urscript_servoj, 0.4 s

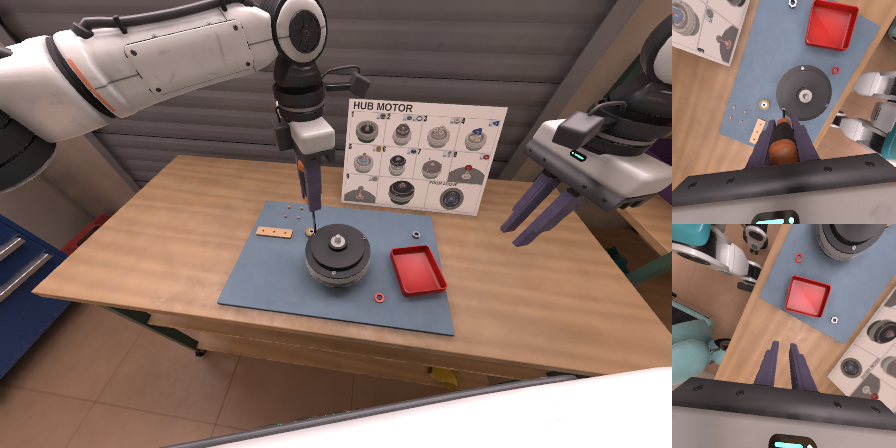R joints 99 80 -79 122 103 -105 -50, 342 -353 210, 0 1 -100, 100 7 0, 20. L joints 101 7 -87 75 99 -97 -5, 482 -9 207, 1 1 -100, -96 -28 -1, 29. Torso joints 383. Base. Head -8 49. Camera 147 -11 509, 65 -9 -75, -14 -99 0
servoj([1.7336, 1.3909, -1.3860, 2.1365, 1.7902, -1.8403, -0.8663]) # right
rq_move(215) # right
servoj([1.7636, 0.1243, -1.5268, 1.3118, 1.7318, -1.6874, -0.0831]) # left
rq_move(198) # left
set_torso([0.383])
set_base([0.000, 0.000, 0.0000])
set_head([-0.1428, 0.8548])

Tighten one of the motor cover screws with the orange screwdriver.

servoj([1.7327, 1.3909, -1.3867, 2.1374, 1.7893, -1.8393, -0.8658]) # right
servoj([1.7894, 0.1264, -1.5653, 1.3157, 1.7679, -1.6558, 0.8616]) # left
rq_move(255) # left
